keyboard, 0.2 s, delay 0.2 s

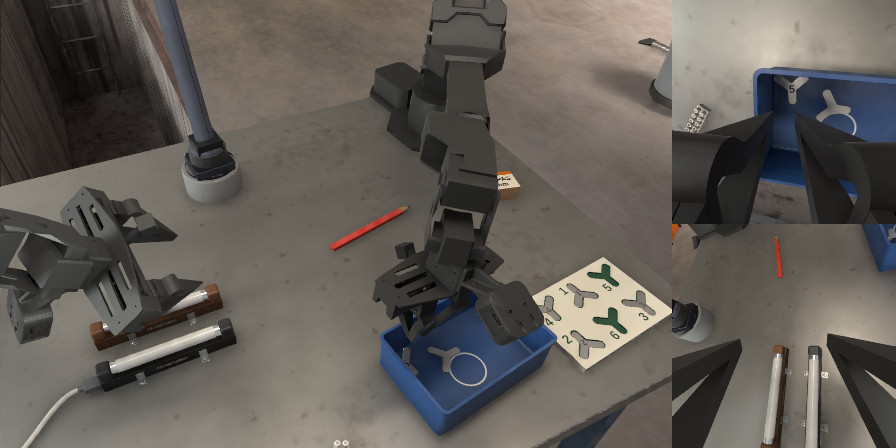R -175 430 394, 45 70 56, 53 29 -80, 66. L 98 511 358, -12 99 -9, 83 15 54, 17. Camera 598, 0 69 73, 100 0 0

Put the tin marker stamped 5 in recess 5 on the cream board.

L> a1 f19 s1 x17
